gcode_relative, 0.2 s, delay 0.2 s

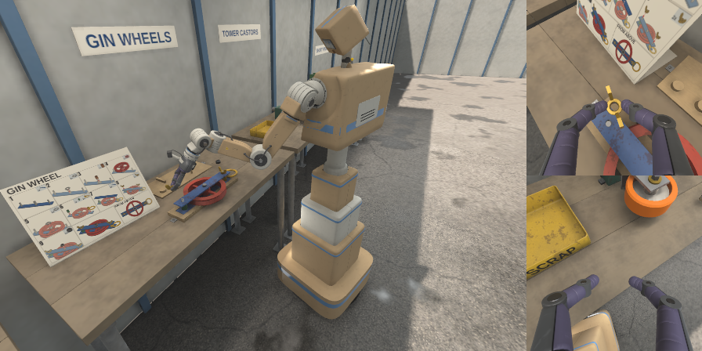R 458 -370 138, 51 -18 -84, -34 -94 0, 43, tips 0 -31 146, 0 29 146. L 308 753 127, 25 56 -79, 91 -41 0, 18, tips 0 18 146, 0 -17 146. Base. Camera -600 1057 678, 64 -57 -51, -68 -73 -4

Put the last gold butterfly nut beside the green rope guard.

T1 G91 G1 X-0.1 Y0.6 Z0.3 A0.0 B0.0 C0.0 S43.6
T2 G91 G1 X-0.1 Y0.6 Z-0.4 A0.0 B0.0 C0.0 S2.6
